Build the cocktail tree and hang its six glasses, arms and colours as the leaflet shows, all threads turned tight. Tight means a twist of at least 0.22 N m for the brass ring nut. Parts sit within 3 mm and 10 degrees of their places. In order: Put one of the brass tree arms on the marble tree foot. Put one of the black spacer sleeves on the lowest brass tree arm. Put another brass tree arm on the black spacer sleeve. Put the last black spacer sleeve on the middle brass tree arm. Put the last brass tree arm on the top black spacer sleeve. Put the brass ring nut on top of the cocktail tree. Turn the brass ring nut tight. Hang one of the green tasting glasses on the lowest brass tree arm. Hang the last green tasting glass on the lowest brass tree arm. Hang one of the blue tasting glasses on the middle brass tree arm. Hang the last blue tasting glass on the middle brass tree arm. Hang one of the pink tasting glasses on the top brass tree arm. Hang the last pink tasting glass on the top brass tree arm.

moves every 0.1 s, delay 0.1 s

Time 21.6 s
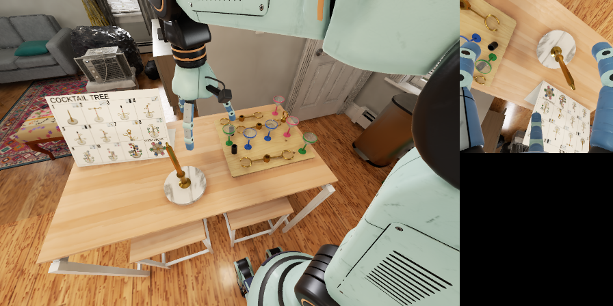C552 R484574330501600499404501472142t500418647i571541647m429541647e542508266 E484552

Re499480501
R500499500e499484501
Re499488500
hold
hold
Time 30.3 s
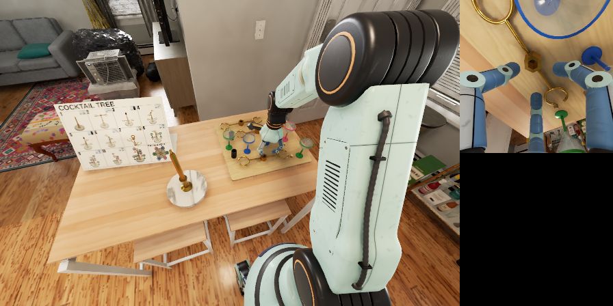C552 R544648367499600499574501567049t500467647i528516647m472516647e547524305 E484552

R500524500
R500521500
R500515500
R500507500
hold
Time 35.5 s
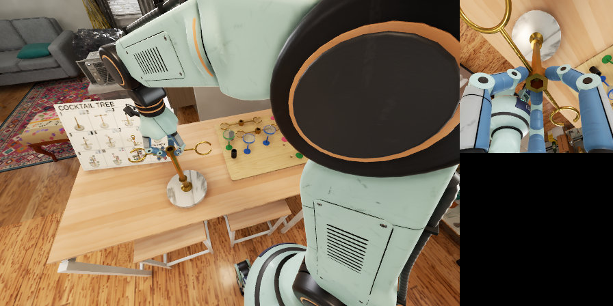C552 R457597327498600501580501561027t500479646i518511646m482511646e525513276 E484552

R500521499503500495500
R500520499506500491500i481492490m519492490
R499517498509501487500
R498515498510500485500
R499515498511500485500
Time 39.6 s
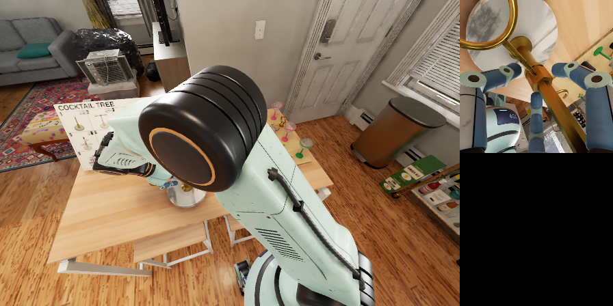C552 R456637326538587531567451556046t500470646i527516646m473516646e497530280 E484552

R503505500501479499500
R503503499500480500500
R502502499500485500500
R501500500500491500500
R500500500500494500500
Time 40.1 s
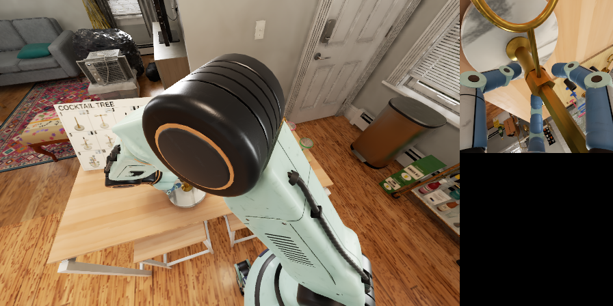C552 R457638326527587542546450573046t500470646i527516646m473516646e500526278 E484552

R500500500500496500500
hold
hold
R498492495t500499500i501500500
R495481490
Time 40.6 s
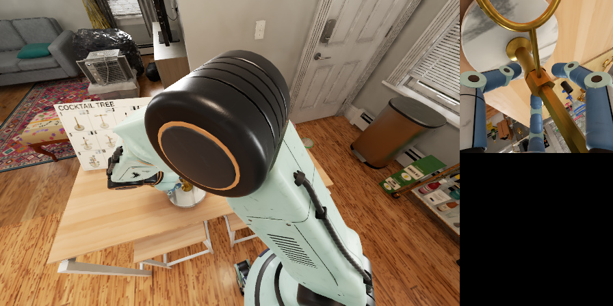C552 R456637325526587543544450575046t500469646i527516646m473516646e502525277 E484552

R491470485
R490461483500499500500
R494453488499497499500
R500446497498494497500
R505442506497490495500
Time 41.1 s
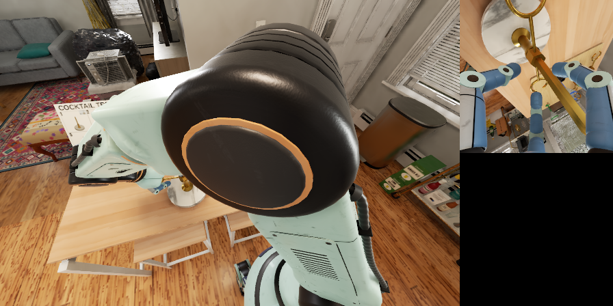C552 R453615320525587543539450578047t500469646i528516646m473516646e511517271 E484552

R508442511495486493500m499500500
R511447514491480491500
R513456517488473490500
R516473520485468490500
R518490521483465491500
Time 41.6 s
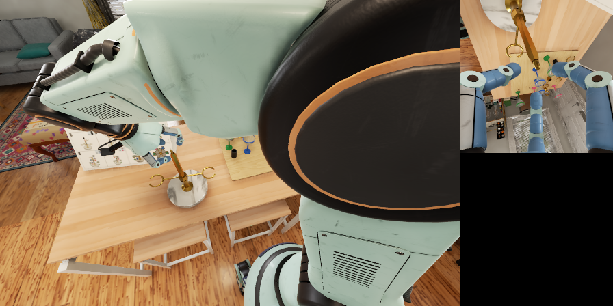C552 R459590327521591536495464593047t500469646i528516646m472516646e523512270 E484552

R521504523481463493500
R524513525480462496500
R527520526480461499500
R528524526481460501500
R527527524483460503500
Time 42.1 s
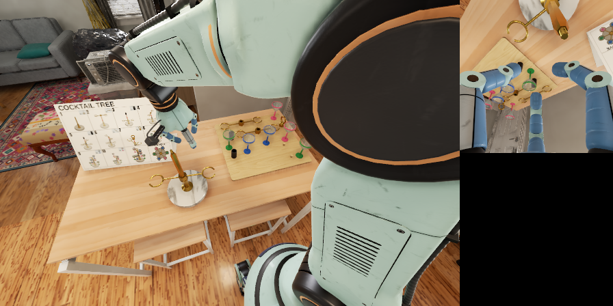C552 R472597340509599511431498572048t500469646i528516646m472516646e529512276 E484552

R526528523484460505500
R526529522486460507500
R527530523488459509500
R527531523490459511500
R527532523492460512500
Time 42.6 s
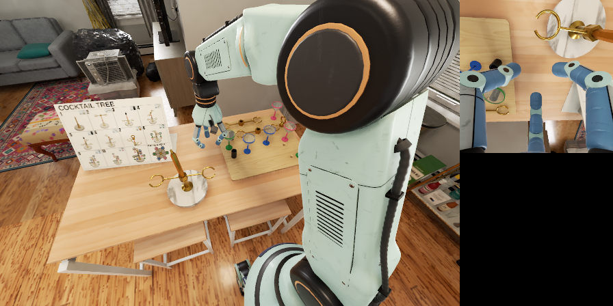C552 R486613352495599485400496505048t500469646i528516646m472516646e530518291 E484552

R526532523494460512500
R526531523497460512500
R526531522500461511500
R525531522502461511500
R522529521504463510500
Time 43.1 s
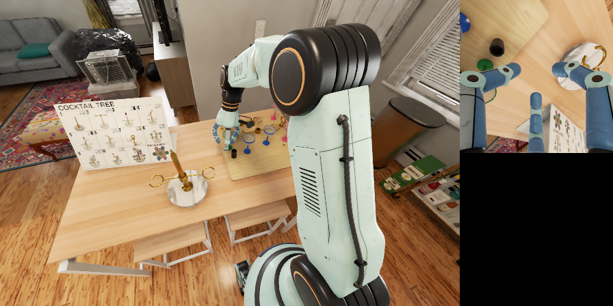C552 R500630364489596473426473438048t500469646i528516646m472516646e532529308 E484552

R519526520505467509500
R514520515504474507500
R510513510503482504500
R504506505502491502500
R501502501
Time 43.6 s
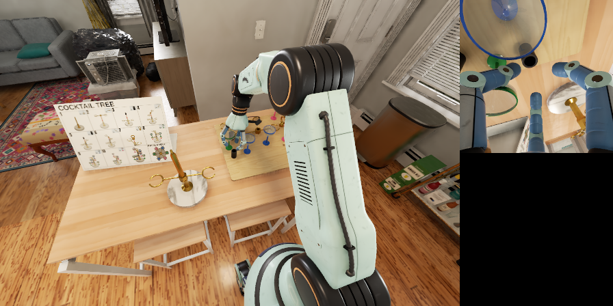C552 R507640371489596473461471413048t500469646i528516646m472516646e533535315 E484552

hold
hold
R501508499
R503517499501501500500
R503523499
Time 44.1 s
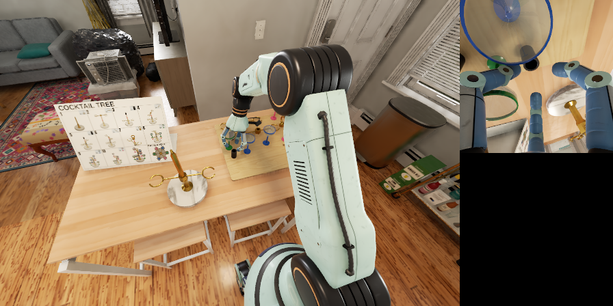C552 R507644370488596474461471413048t500469646i528516646m472516646e534536316 E484552

R501524500
R500520500
R500514500
R500507500
R500502500
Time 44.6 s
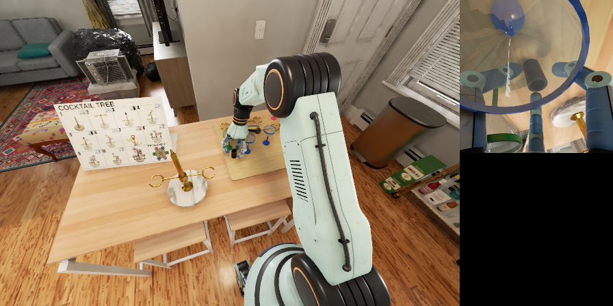C552 R508653370488596474461471413048t500469646i528516646m472516646e533540319 E484552

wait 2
Rt500506500i495497500m505498500
Rt500512500i490494500m510495500
Rt500512500i490494500m510494500
Rt500510500i490494500m510494500
Rt500505500i495498500m505497500
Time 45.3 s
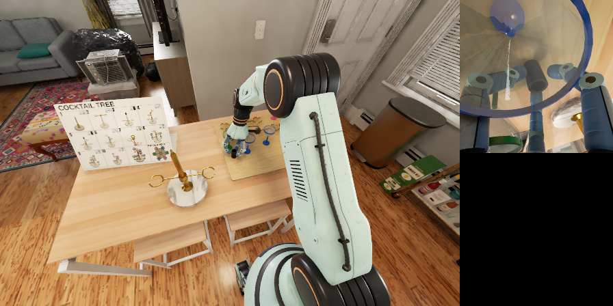C552 R508653370488596474461471413027t500480647i519511647m481511647e533540319 E484552

Rt500501500i499500500m501499500
Rt500504498i494497497m506496497
Rt500509496i489494494m512493494
Rt500511494i486492492m515491491
Rm514492492
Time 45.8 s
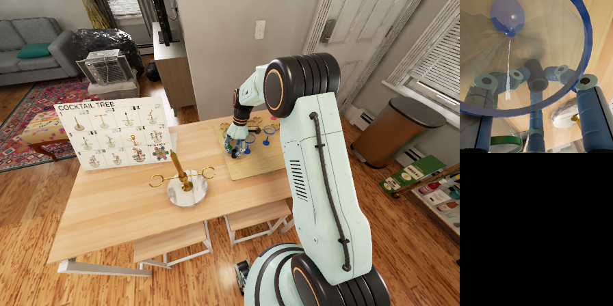C552 R508652370488596474461472413022t500482646i516509646m483510647e533540319 E484552

hold
hold
R500489500
R500476498
R498462488499502500500
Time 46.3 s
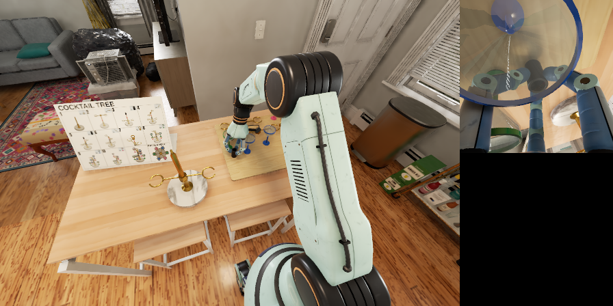C552 R508648370488596474461472413021t500482646i516509646m483510646e533537317 E484552

R495452478499504499500
R491447470499505499500
R488447466499507499500
R484446469500510498500
R480445474500513498500
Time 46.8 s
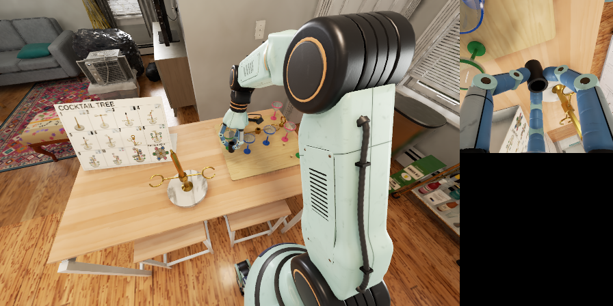C552 R503623357487596475451472417021t500482646i516509646m483510646e535523302 E484552

R473448475501518499500
R467451475503523501500
R461455473504528503500
R458461472504532504500
R454464472503534505500
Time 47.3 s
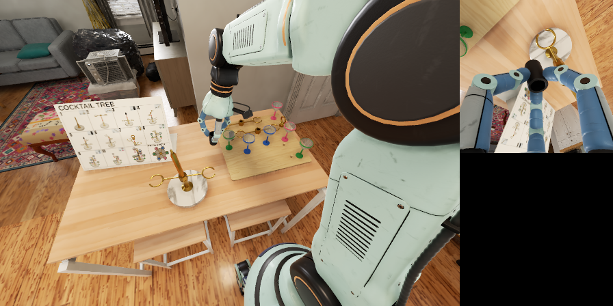C552 R483594342478597491418476448021t500482646i516509646m483509646e539509275 E484552

R453468472501534505500
R453476473497533505500
R457487476494530504500
R465496483494523503500
R477503490496514501500
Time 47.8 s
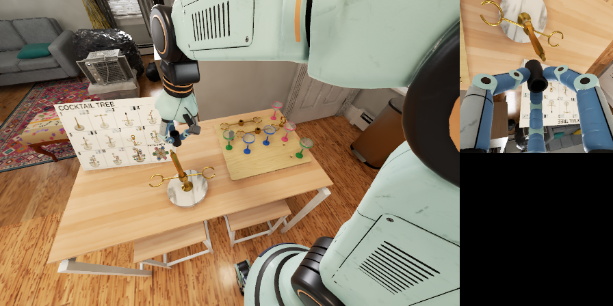C552 R460584329471596502404471500021t500482646i516509646m483509646e540507267 E484552

R489504495497507501500
hold
hold
hold
hold
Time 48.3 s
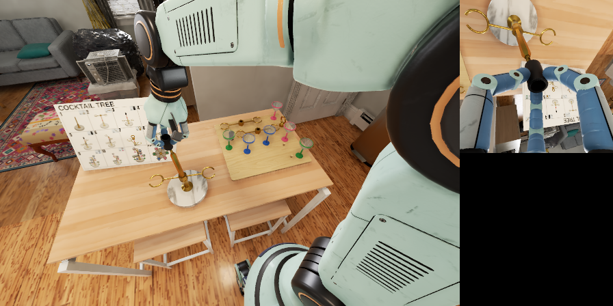C552 R457585327470595502405470507021t500482646i516509646m483509646e539508268 E484552

R499503500500500496500
R500506500500500493500
R499509500500500494500
R500512500500500496500
R500514500
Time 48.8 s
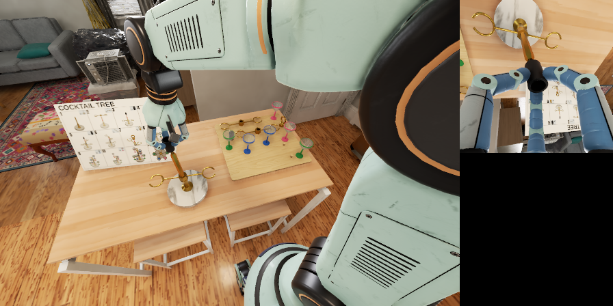C552 R458588327479598502403478507021t500482646i516509646m483509646e536509270 E484552

R500515500
R500517500
R500519500
R500525500i487493494m512492494
R500530500500500502500
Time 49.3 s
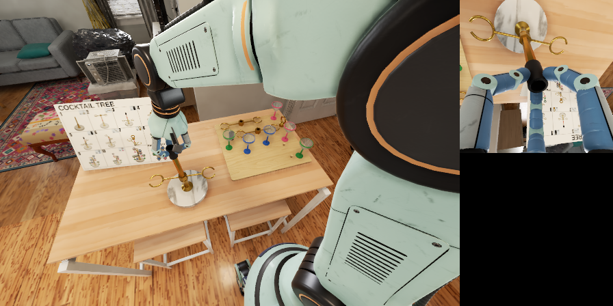C552 R458599327479598502403479507021t500482646i516509646m483509646e533510272 E484552

R501530500501500508500
R502528500501500514500
R503527499501499517500
R503527500502500517500
R502529501502501512500
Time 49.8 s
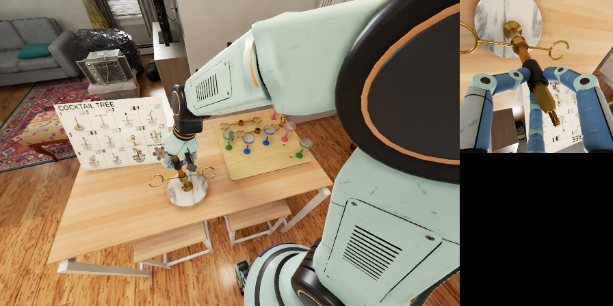C552 R458615327456590503410456506022t500483645i516510647m482510647e535510273 E484552

R500529501501500506500i488491493m514491493
R499524501
R499517501
R499509500
R499503500t500508498i486490492m514491492
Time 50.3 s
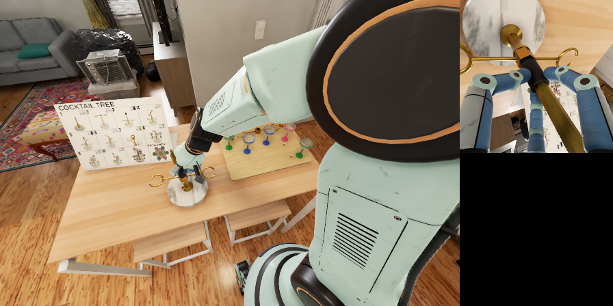C552 R458625327452588504413452506022t500483645i517510647m482510647e532512278 E484552

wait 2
Rt500504498i493495496m508495496
R499499501t500500499i500499500m500499500
Rt500498500i502501500m498501500
Rt500496500i503502500m496502500
Rt500489501i509505499m491505499
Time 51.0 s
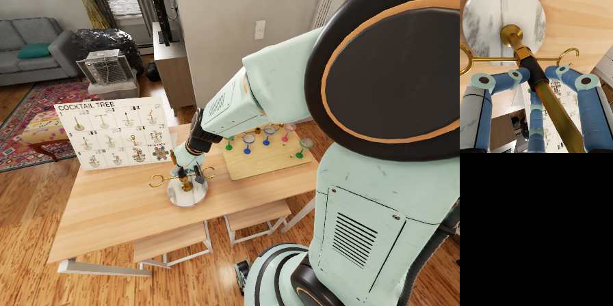C552 R458625327452588504413452506027t500481645i519511647m480512647e532512278 E484552

Rt500486501i509505499
Rt500491501i506503500m495503500
Rm498501500
R500498499t500499500i502501500m499501500
R505492499
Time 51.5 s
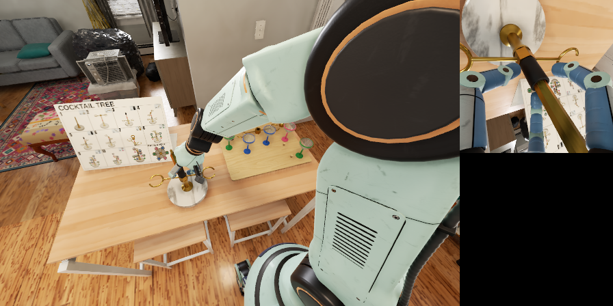C552 R458625327452587504413451506047t500469646i527516647m473516647e532511277 E484552

R511482499
R519470499
R525462501
R531468512
R533482526500499499500
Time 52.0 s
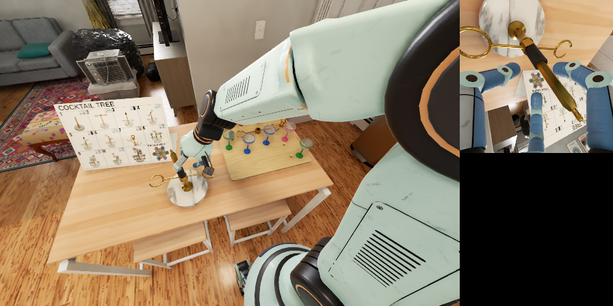C552 R469610329451587504413451506049t500468646i528516647m472516647e542507268 E484552

R532496540500500496500
R529506550500502494500
R526512554499504492500
R524515554500504491500
R523516555500505490500
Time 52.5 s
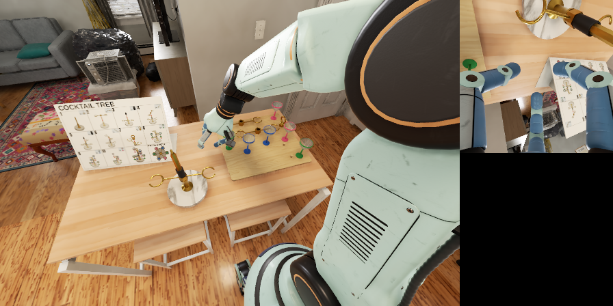C552 R485613355461592505409461509049t500468646i528517647m472517647e539512282 E484552

R523517554500505489500
R522518554501505488500
R522519555501505488500
R521519555501505488500
R522520555502505489500
